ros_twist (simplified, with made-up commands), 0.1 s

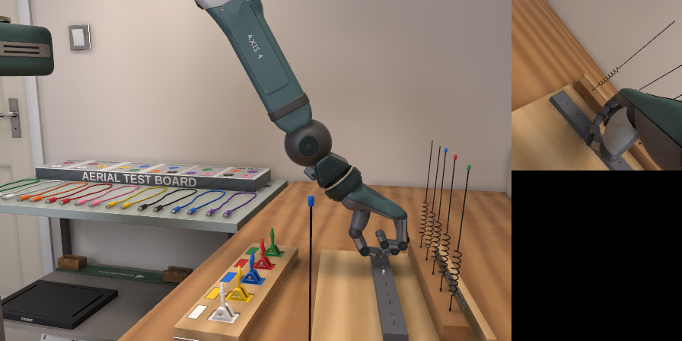R 290 -628 33, -1 -7 -100, 36 -93 6, 0, tips 18 38 106, 19 52 108, 6 44 71. Base. Camera -522 -756 342, 90 40 -19, 40 -92 -1

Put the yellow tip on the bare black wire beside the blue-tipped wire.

twist: {linear: {x: 0.000, y: 0.000, z: 0.000}, angular: {x: 0.00, y: 0.00, z: 0.00}}
gripper: {position: 0.000}
thumb: {thumb_x: 0.000, thumb_y: 0.000, thumb_z: 0.000}
index: {index_x: 0.000, index_y: 0.000, index_z: 0.000}
middle: {middle_x: 0.000, middle_y: 0.000, middle_z: 0.000}
cmd_vel: {linear: {x: 0.000, y: 0.000}, angular: {z: 0.00}}
